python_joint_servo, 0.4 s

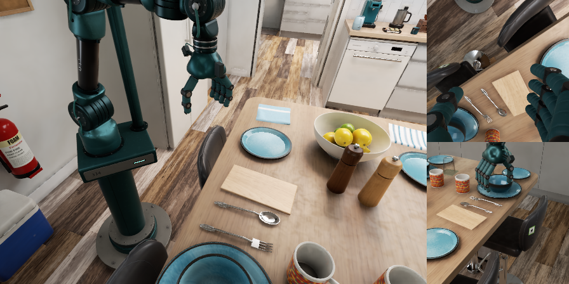R joints -38 16 82 -3 83 -61, 427 322 249, -1 0 -100, -19 98 0, 92, tips 0 -60 145, 35 51 147, 12 51 147, -12 51 147, -35 51 147. Camera 978 76 583, -70 35 -62, 43 90 2
arm.servo_j([-0.659, 0.273, 1.428, -0.050, 1.449, -1.057])
arm.gripper.move(0.092)
arm.move_thumb(0.000, -0.060, 0.145)
arm.move_index(0.035, 0.051, 0.147)
arm.move_middle(0.012, 0.051, 0.147)
arm.move_ring(-0.012, 0.051, 0.147)
arm.move_little(-0.035, 0.051, 0.147)

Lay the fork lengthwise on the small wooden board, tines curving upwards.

arm.servo_j([-0.541, 0.443, 1.251, -0.030, 1.449, -1.400])
arm.gripper.move(0.062)
arm.move_thumb(0.000, -0.046, 0.145)
arm.move_index(0.035, 0.032, 0.146)
arm.move_middle(0.012, 0.032, 0.146)
arm.move_ring(-0.012, 0.032, 0.146)
arm.move_little(-0.035, 0.032, 0.146)
